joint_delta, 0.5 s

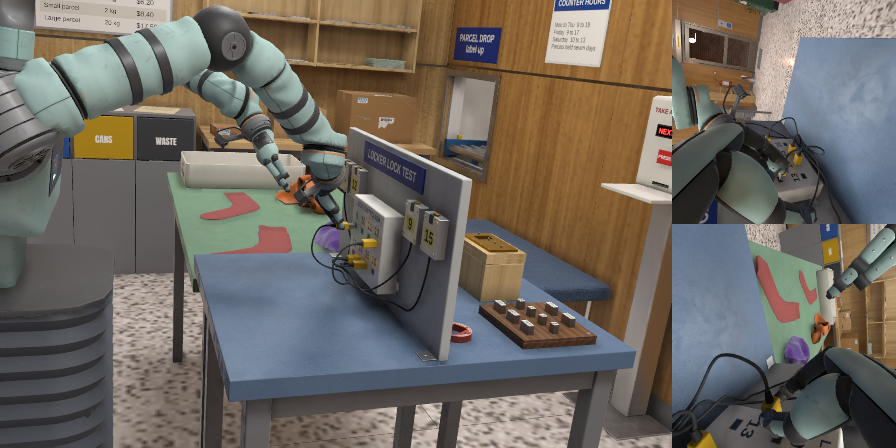R joints 127 14 -146 72 -115 -24 -135, 601 61 998, 52 2 -85, -11 99 -4, 4, tips 15 26 104, 13 49 105, 5 37 53. L joints 99 79 -96 115 112 -29 -44, 510 170 1049, 53 -1 -85, 0 100 -1, 28, tips 13 -11 104, 13 -67 105, 5 -37 63. Torso joints 268. Base. Camera 209 -1124 1338, 30 92 -27, 95 -29 8

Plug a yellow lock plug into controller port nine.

R487495499471442464539496t500518493i503482492 L497498499499498502499501t500500500i500500500m500500499 T502 B500500500
